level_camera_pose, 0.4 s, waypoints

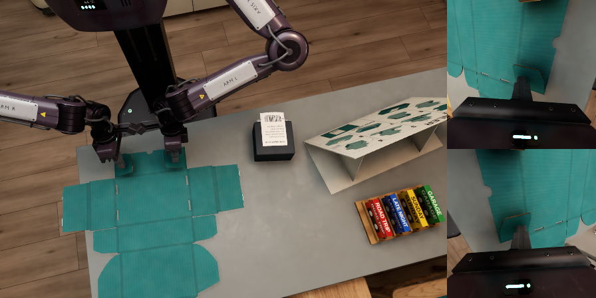R -322 1037 304, 13 90 -41, 8 -42 -90, 0. L -152 1036 324, -2 90 -43, -16 42 89, 0. Base. Camera 1075, 0 95 32, 100 0 0
R420759326513590459508458410000 L462759331498590457484542589000 B500500500

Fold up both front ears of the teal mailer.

R421763327515590459508458410000 L460763332497590457484542589000
